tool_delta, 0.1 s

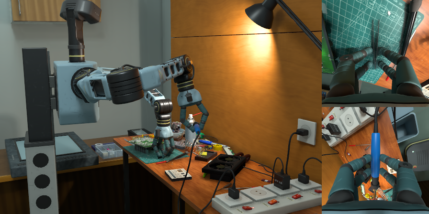R 122 290 1250, 25 96 -9, -97 25 1, 13, tips 18 -14 130, 19 15 131, -19 15 130, -19 -16 130. L 7 500 1611, 0 100 0, 76 0 -65, 12, tips 19 14 131, 19 -14 131, -19 -14 131, -19 14 131. Base. Camera 517, 0 17 99, 100 1 0

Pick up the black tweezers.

R500500500500500500487t500524488i500460471m500461473r500538473 L500500500500500500496t500497500i500502500m500500501r500500501 B500500500
